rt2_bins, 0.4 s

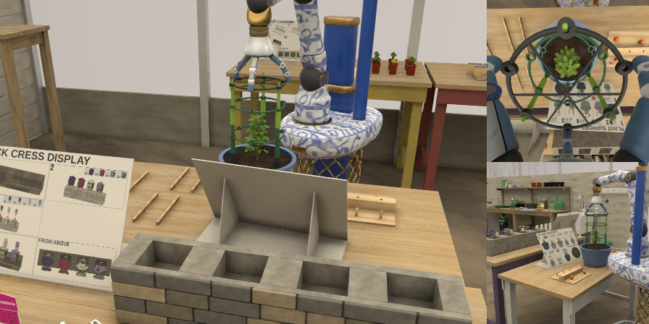R 474 14 403, 1 1 -100, 17 99 1, 142, tips 0 -101 134, 87 49 135, -86 49 135. Base. Camera 1744 838 769, -76 -53 -39, -57 82 0

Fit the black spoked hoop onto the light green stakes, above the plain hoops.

0 128 128 130 128 128 128 0 128 119 122 134 134 124 122 134 123 128 128 128
